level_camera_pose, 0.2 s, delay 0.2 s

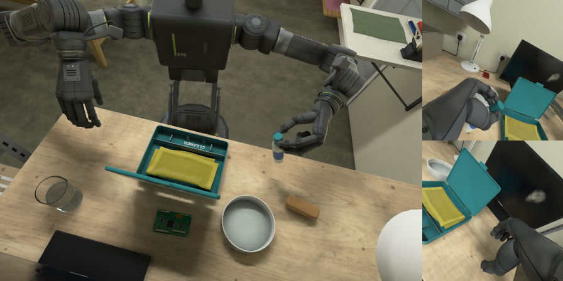R -266 473 350, 0 100 -4, 12 -4 -99, 59, tips 15 10 125, 21 84 126, 4 84 125, -13 85 122, -28 87 109. L 212 446 270, -88 45 -16, -17 3 99, 16, tips 15 -29 124, 25 -59 126, 7 -61 125, -11 -43 56, -22 -42 51. Base. Camera 636, 7 86 50, 100 -8 0
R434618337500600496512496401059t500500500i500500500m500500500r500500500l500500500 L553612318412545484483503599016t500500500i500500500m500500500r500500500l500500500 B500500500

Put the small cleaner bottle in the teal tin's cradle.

R433618337500600496512496401059 L534613323429570494494503600001t505466485i496518493m499516492r500501500l501500500
